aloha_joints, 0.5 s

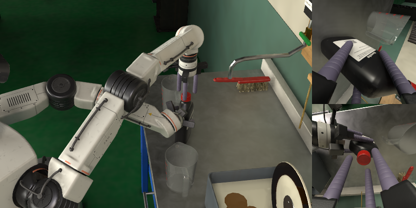R joints 125 -1 8 39 142 102 159, 790 -198 236, 0 0 -100, 8 100 0, 57. L joints 97 -20 69 51 -99 -94 68, 780 -189 103, 78 27 -56, 30 63 72, 78. Torso joints 691. Camera -372 -929 1233, 63 48 -61, 61 -79 1
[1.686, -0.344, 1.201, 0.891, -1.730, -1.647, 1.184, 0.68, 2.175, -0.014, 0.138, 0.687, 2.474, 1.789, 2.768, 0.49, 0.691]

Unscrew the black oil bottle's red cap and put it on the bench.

[1.687, -0.346, 1.197, 0.891, -1.734, -1.648, 1.188, 0.64, 2.174, -0.009, 0.148, 0.720, 2.483, 1.746, 2.793, 0.44, 0.691]
